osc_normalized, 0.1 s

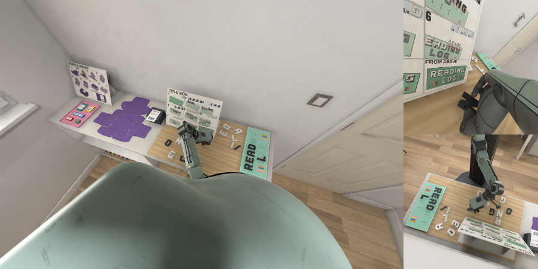R 456 343 55, 0 0 -100, 81 -59 0, 19, tips 23 29 129, 23 82 130, 8 52 80, -13 49 71. Base. Head 41 58. Camera 81 45 937, 40 34 -85, 65 -76 0

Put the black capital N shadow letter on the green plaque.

[0.105, -0.095, 0.024, 0.002, -0.001, 0.093, 0.93, 0.000, 0.000, 0.000, 0.000, 0.000, 0.000, 0.000, 0.000, 0.000, 0.000, 0.003, -0.010, 0.000, 0.000, 0.000, 0.000, 0.000]
